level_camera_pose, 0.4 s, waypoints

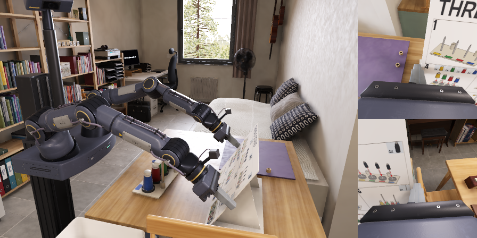R 152 466 626, 73 64 -22, -28 -1 -96, 0. L 268 469 1046, 75 64 -16, -23 3 -97, 0. Base. Camera 1465, 0 31 95, 100 0 0
R538617406573564478472499404000 L567617512575564484477503403000 B500500500

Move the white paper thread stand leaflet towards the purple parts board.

R546618421574564482476501403000 L571618520575564482476500403000
